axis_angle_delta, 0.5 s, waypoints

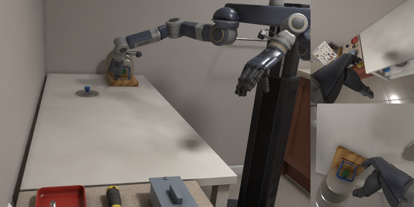R 237 -784 108, -57 -80 -21, 23 8 -97, 80, tips 15 0 125, 24 93 126, 6 96 125, -10 40 66, -22 40 59. L 455 182 237, 0 1 -100, -95 30 0, 96, tips 15 12 123, 21 -106 124, 4 -106 125, -13 -107 122, -28 -104 102. Base. Camera 1423 698 487, -68 -67 -29, -71 70 7

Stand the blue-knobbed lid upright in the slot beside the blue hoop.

right position: 8.4 1.9 -0.9; rotation: 0.22 -0.89 -0.39 29.6; gripper: 5.1; thumb: 0.0 1.4 0.0; index: 0.0 -1.4 -0.1; middle: 0.0 -1.6 0.0; ring: 0.0 0.0 0.0; little: 0.0 0.0 0.0
left position: 0.0 0.0 0.0
base: 0.0 0.0 0.0
